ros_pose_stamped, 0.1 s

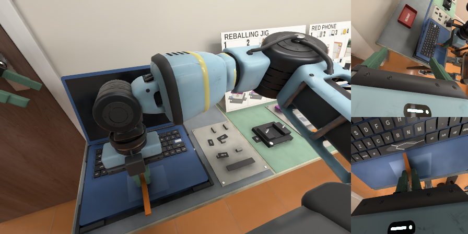R 390 3 38, -20 0 -98, -1 -100 1, 11. L 634 230 188, -1 -71 -71, -97 -17 18, 110. Base. Head -19 44. Camera 228 -27 388, 69 -23 -69, -32 -95 0
right_pose: {position: {x: 0.3900, y: 0.0031, z: 0.0377}, orientation: {x: 0.995, y: -0.005, z: -0.102, w: 0.002}}
right_gripper: {position: 0.0108}
left_pose: {position: {x: 0.6344, y: 0.2304, z: 0.1878}, orientation: {x: 0.729, y: -0.567, z: 0.233, w: 0.305}}
left_gripper: {position: 0.1100}
base: {forward: 0.0000, left: 0.0000, turn_left: 0.000}
head: {pan: -0.330, tilt: 0.761}

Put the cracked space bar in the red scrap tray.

right_pose: {position: {x: 0.3953, y: 0.0033, z: 0.0367}, orientation: {x: 0.995, y: -0.004, z: -0.101, w: 0.001}}
right_gripper: {position: 0.0003}
left_pose: {position: {x: 0.6344, y: 0.2306, z: 0.1876}, orientation: {x: 0.729, y: -0.567, z: 0.233, w: 0.305}}
base: {forward: -0.0002, left: 0.0000, turn_left: 0.000}
